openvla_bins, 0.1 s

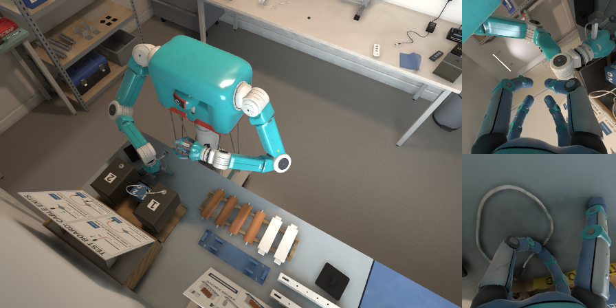R -397 103 1499, -3 53 85, -8 85 -53, 0, tips 0 -5 113, 90 0 114, 0 6 113, -87 0 116. L -237 -38 1257, -93 -29 24, 11 39 91, 29, tips 0 21 123, 22 0 123, 0 -21 123, -22 0 123. Base. Camera 1337, 2 -53 -85

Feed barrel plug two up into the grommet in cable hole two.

128 128 128 128 128 128 0 128 128 128 128 128 128 128 128 128 128 128 128 128 128 128 128 128 128 60 128 128 128 128 128 128 128 128 128 128 128 128 128 128 128
